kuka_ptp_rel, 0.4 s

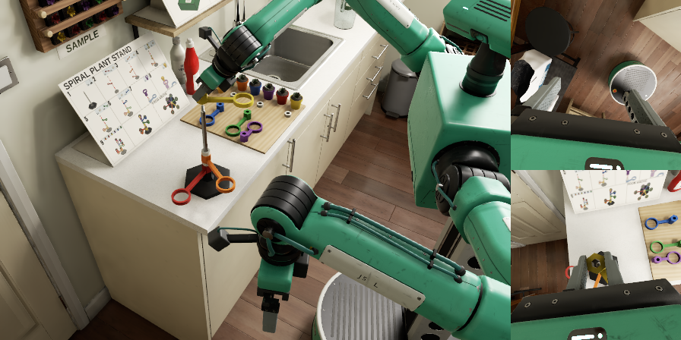R joints 127 5 -120 80 -85 71 89, 716 -6 332, 56 -19 -81, -32 -95 0, 27. L joints 5 108 10 104 111 -100 17, 435 546 335, 0 0 -100, 0 -100 0, 110. Torso joints 697. Base. Camera 415 933 979, 11 -72 -69, -98 -18 3

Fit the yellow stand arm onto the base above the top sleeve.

R: PTP_REL {A1 -0.50, A2 0.01, A3 -0.37, A4 0.56, A5 -0.62, A6 -0.56, A7 0.82}
R: GRIP(17.3)
L: PTP_REL {A1 -0.05, A2 0.05, A3 0.04, A4 0.03, A5 0.04, A6 0.02, A7 0.04}
